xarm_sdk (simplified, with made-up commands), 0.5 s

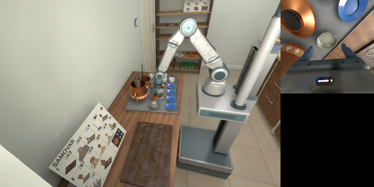R 491 107 83, 14 14 -98, -70 72 0, 96. Camera 304 965 827, 27 -75 -61, -96 -28 -8
arm.set_servo_cartesian([491.3, 106.9, 83.1, 179.9, 11.6, -135.7])
arm.set_gripper_position(742)

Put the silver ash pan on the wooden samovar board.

arm.set_servo_cartesian([494.6, 110.3, 47.0, 180.1, 11.4, -135.7])
